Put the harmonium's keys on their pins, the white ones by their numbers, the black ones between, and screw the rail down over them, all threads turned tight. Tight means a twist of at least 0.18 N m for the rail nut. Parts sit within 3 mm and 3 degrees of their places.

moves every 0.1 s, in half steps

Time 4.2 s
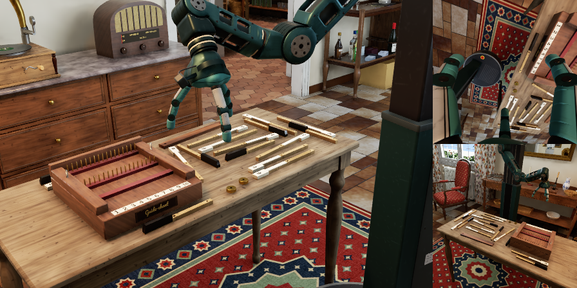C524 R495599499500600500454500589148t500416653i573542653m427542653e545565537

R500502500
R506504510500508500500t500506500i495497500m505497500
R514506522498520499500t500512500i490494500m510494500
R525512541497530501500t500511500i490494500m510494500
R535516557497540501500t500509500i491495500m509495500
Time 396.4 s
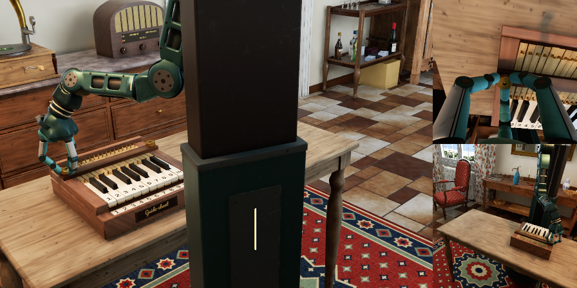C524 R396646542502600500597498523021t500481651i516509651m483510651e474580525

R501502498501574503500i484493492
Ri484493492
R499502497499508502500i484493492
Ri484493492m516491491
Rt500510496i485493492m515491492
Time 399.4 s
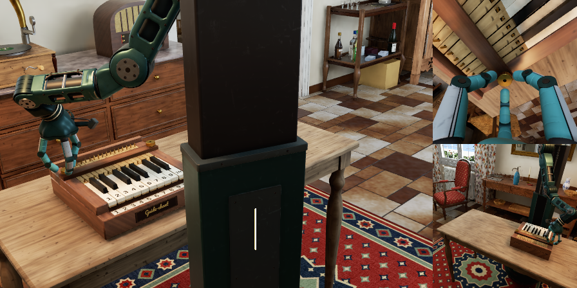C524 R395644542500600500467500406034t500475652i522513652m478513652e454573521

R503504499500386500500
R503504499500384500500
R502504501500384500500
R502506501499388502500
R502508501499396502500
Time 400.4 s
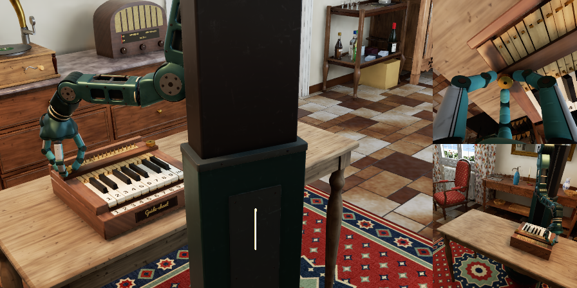C524 R396645542500600500593500463034t500475652i522513652m478513652e477581522

R500502500
Rt500501500i499499500
Rt500505500i496498500m504498500
R502504501500504500500
R501504498500506500500t500505500i496497500
R501502498500508500500t500505500i496497500m504498500
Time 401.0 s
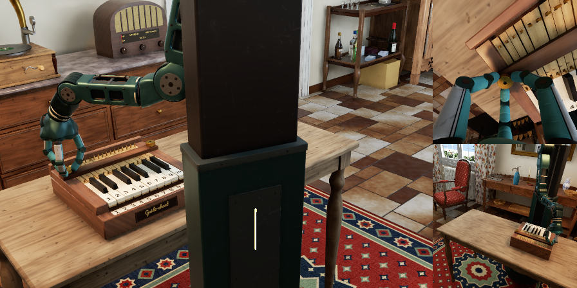C524 R396645542500600500592500461025t500480653i518511653m481511652e477581522

R500502500501514498500t500501500i496497500m499500500
R500502500500520500500t500507497i492495496m508495497
R501504498500546500500t500516492i481489488m519489489
R501504498498578499500t500520489i475486483m525485484
R501502498501600498500t500518490i478487486m521488487
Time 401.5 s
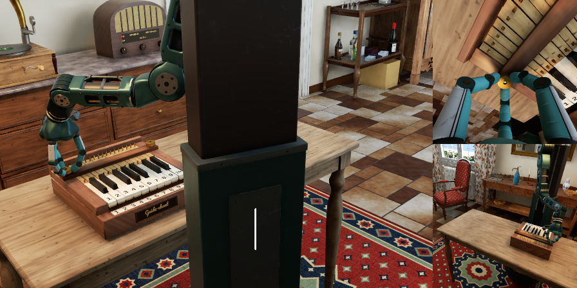C524 R396646542500600499567499426021t500482652i516509652m483510651e474581521

R501502498501610498500t500520489i476486484m523486485
R501502498500616500500t500522488i473484481m526485483
R501500498500618500500t500523487i472484480m527484481
R501500498501618498500
R501500498501618498500
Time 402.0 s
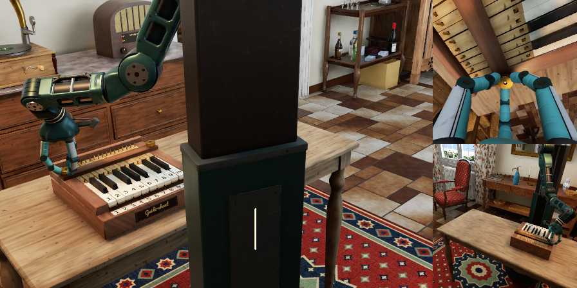C524 R396646542499600500469500405020t500482652i516509652m484509651e457574521

R499500497500618500500
R499500497499618502500
R499500497497618501500
R499500497497618501500
R498500499497616501500
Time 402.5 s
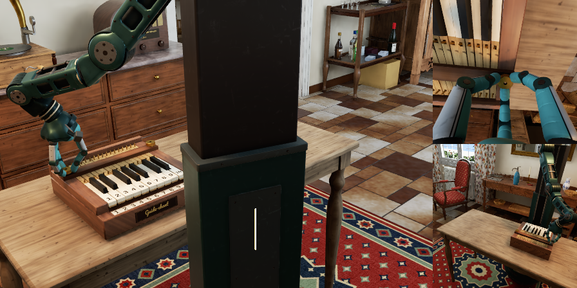C524 R396646542498600501402498482020t500482652i516509652m484509651e440563527

R498500499497616501500
R498500499497618501500
R498500499497618501500
R496500500497610501500
R496500500498594499500
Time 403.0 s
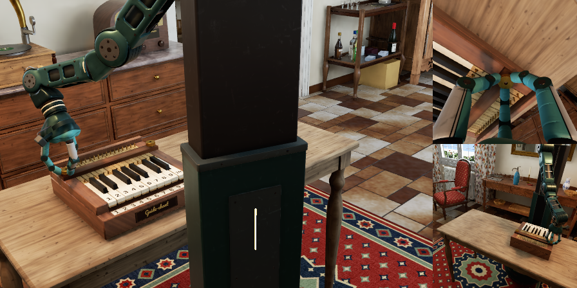C524 R396646541499600501433499575020t500483651i517510652m484509651e442563535

R496500500498582499500t500521488i471483479m526485482
R497502501498578499500
R501502503498578499500
R503502504500580500500i475485482
R505502503500580500500
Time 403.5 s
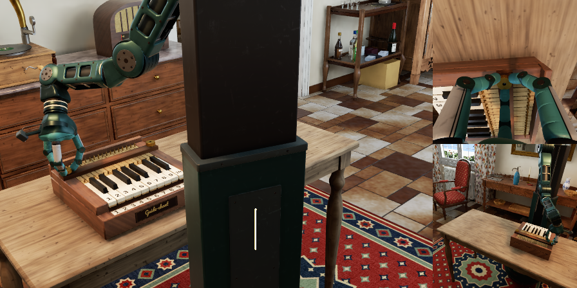C524 R395646542500600500497500600020t500481652i514508651m482510652e452570535

R504504500499578502500m530483480
R501504498500578500500
R499504502502580501500t500522488i472484480m526485482
R501506503500580500500
R504506502500578500500
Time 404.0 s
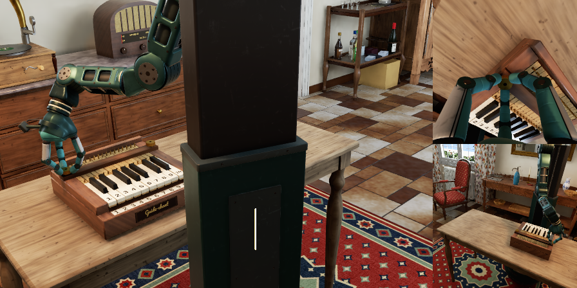C524 R395645542500600500556500583020t500484651i515509651m481511652e465577531

R507506499501578498500t500520489i474485482m530483480
R505506498501580498500
R502506501503580499500
R501506503503578499500i471484480m525485482
R504506502500572500500
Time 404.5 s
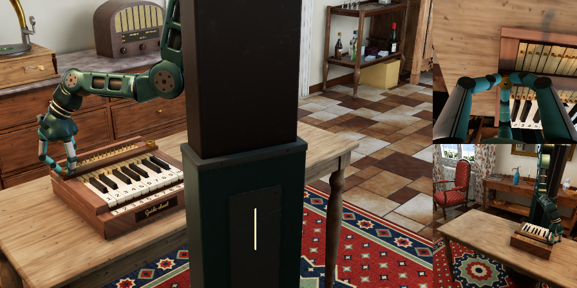C524 R395645542500600500598500521020t500484651i516509651m482510651e474580526

R505506498500558500500
R504506495501542498500t500519489i473485482m530483481
R502506496503528499500
R498506499503518499500t500523488i473486482
R500506500501512498500i472485481m527485482
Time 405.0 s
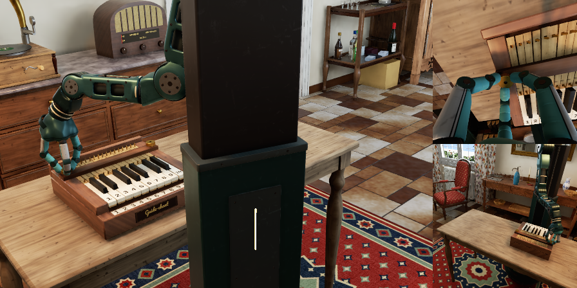C524 R395645541499600500600501493020t500483651i517510652m484509651e477581523

R502506501501508498500
hold
hold
R504506502501498498500t500517491i476487485m522488487
R504506502501496498500t500507497i490495496m509495496
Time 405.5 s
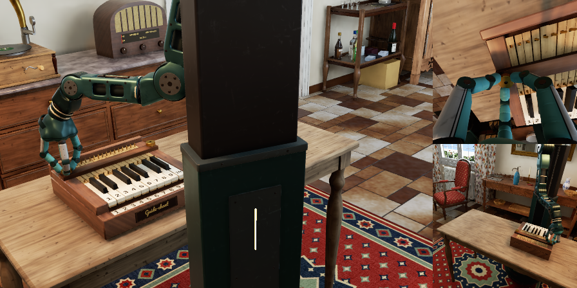C524 R395645541500600500600500491020t500483651i517510652m484509651e477581523

R504506502500496500500t500499500i500500501m499500500
R504504502498494499500t500499500i501500500
R504504502499482497500t500499500i501501500m499501500
R501504503501464498500t500499500i501501499m498501500
R502502501500436500500t500497499i503502499m497502499
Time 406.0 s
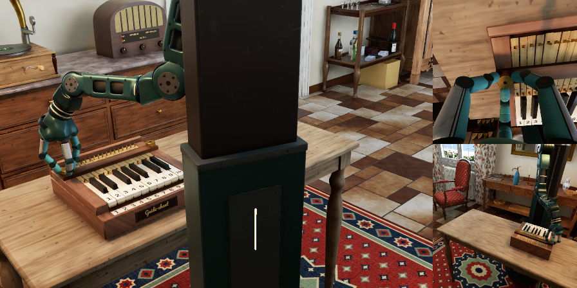C524 R396645542501600500599499511026t500480652i519511652m481511651e476581524

R500500500500414500500i502501499
R499496502499402502500t500498499i501501500m499500500
R499496502499400502500
R497498501499398502500m500500501
R497502501500398500500t500498501m499501501
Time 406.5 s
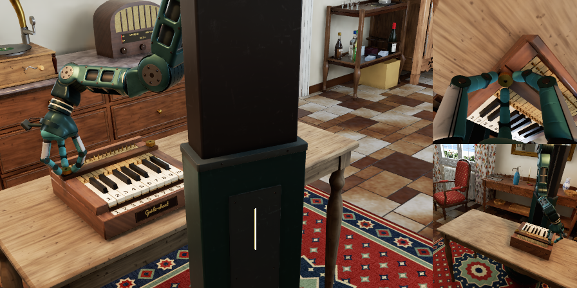C524 R396645541500600500562500579030t500477651i521512652m480512651e467578530

R496504503500400500500i501500500
R497506501500400500500t500498501
R500506500500400500500m499501501
R500506500500406500500i501500501
R500504500500440500500
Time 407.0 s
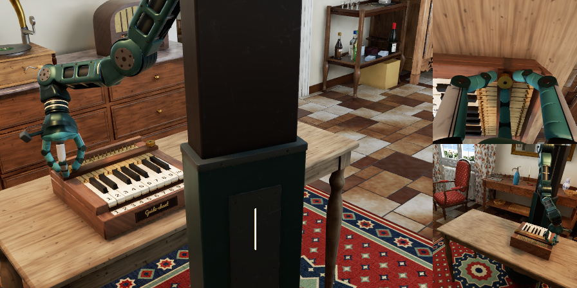C524 R396645542499600500470500595034t500475652i522513652m478513653e451569536

R498502499
R500502500500498500500
hold
Rt500502501i497498500m503498500
R499504502500502500500t500504501i495497500m505497500
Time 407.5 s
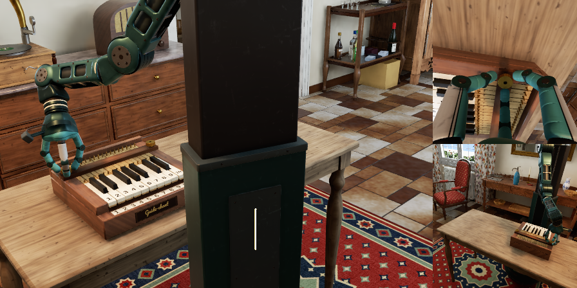C524 R396645542499600500467500594033t500475652i522513653m479512653e449568536

R499504502500504500500t500505500i495497500
R497504501500508500500t500506500i495497500m505497500
R500502500500510500500t500506500i497498500m505497500
R500502500500516500500t500504498i494496497m506497497
R500504500500524500500t500513493i482490490m518490490
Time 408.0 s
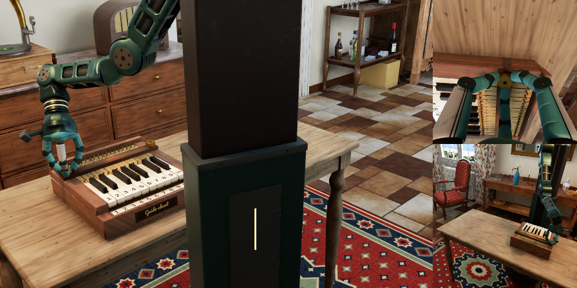C524 R396645542499600500477500597023t500481653i517510653m483510653e450569536

R499504502500548500500t500521488i472484481m527484481
R500504500500572500500t500524486i470483478m530483478
R498502499500584500500i472484480
R499502497500586500500
R497502501500588500500i471483480m527484481
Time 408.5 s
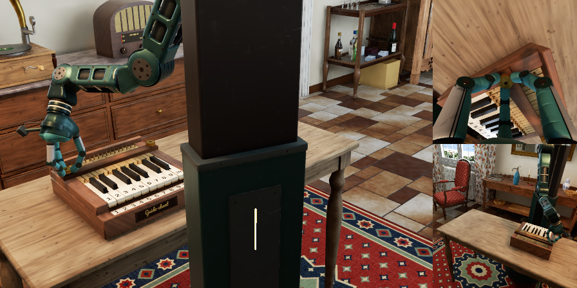C524 R396646541500600500534500594020t500482652i517510652m485509651e461575533

R498504504500588500500
R502504501500588500500t500521488m530483479
R503504499500588500500
R500504500502588501500
R499504502502586501500
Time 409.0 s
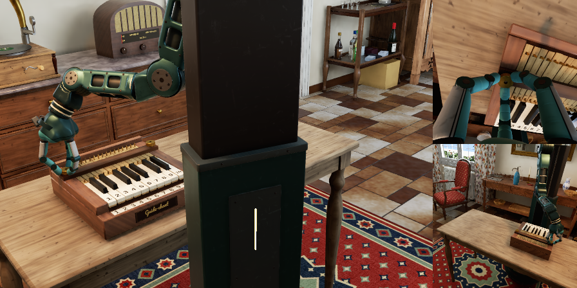C524 R396646541500600500593500536020t500482651i517510652m485509651e472580527

R498504504502570501500i469482479m526485482
R500504500500550500500m529483480
R500504500502532501500
R498504499502522501500
R496504500503514499500t500524487i472484480m528484480
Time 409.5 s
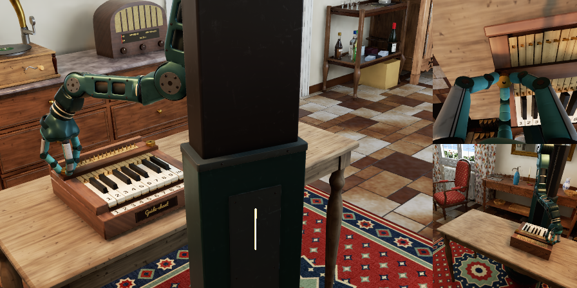C524 R396646542500600500600500504020t500480652i515509652m485509652e477581524

R496504500501510498500
hold
R496504503500504500500
hold
hold
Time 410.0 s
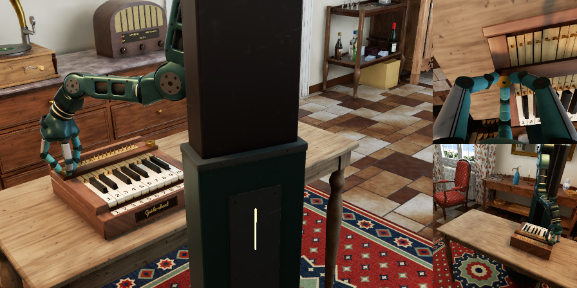C524 R396646542500600499600500500020t500480652i515509652m485509652e477581524

Rt500513495i485491492m515491492
Rt500499500i499500500m501500500
Ri501500500m499500500
Rt500499500i501500500m499501500
Rt500498499i501501499m499500499
Rt500497499i502501499m499501499
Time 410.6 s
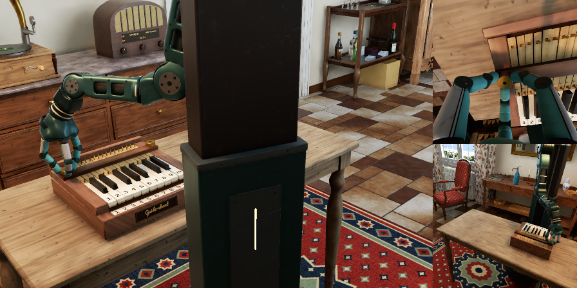C524 R396646542500600500600500499026t500478652i518510653m482511653e477581524

Rt500492500i508505499m493504499
Rt500494501i508505500m492505500
Ri506503501
Rm498501501
hold
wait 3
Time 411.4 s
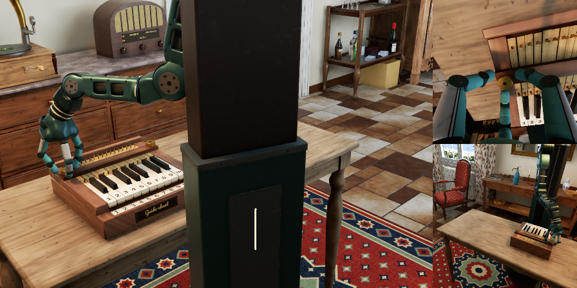C524 R396646542500600500600500499042t500471653i526515653m475515653e476581524

hold
hold
R502504501
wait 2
R501504498
hold
R500502500t500497500i502501500m498501500
R500492500t500492500i508505500m493504500
R500478500t500491500i510506500m492505500
R502458501i507504500
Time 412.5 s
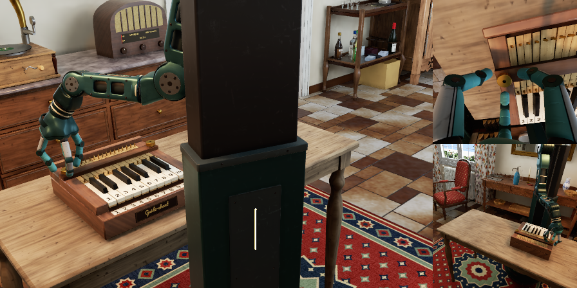C524 R396644542500600500600500499055t500464653i531518653m470517653e477581524

R504440500i502501500
R510418498
R521406494
R537408491
R554422489
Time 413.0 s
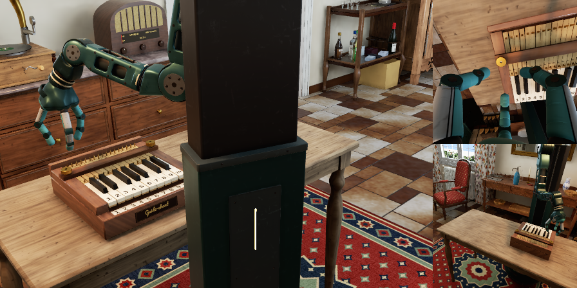C524 R401622541499600500600501499061t500462653i534519653m467519653e480582523

R562446486
R562470486
R552488489
R537498491
R520502496
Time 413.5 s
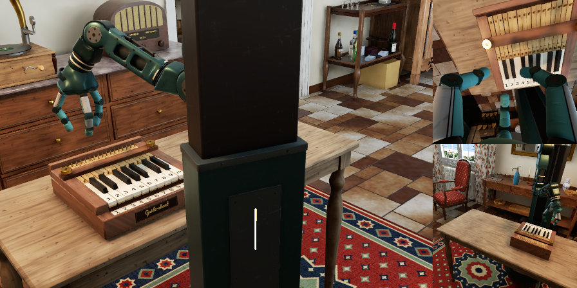C524 R415613537500600500600500499061t500462653i534519653m467519653e491583520

hold
hold
hold
hold
hold
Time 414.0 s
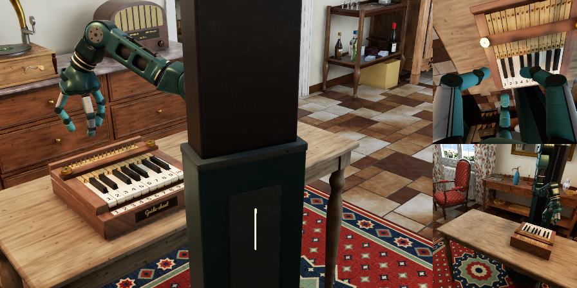C524 R415614537500600500600500499061t500462653i534519653m467519653e491583520

hold
hold
hold
hold
hold
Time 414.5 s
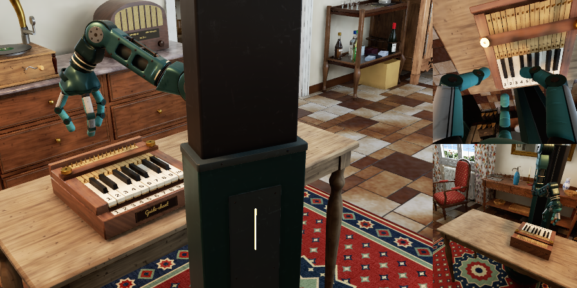C524 R415614537500600500600500499061t500462653i534519653m467519653e491583520

done
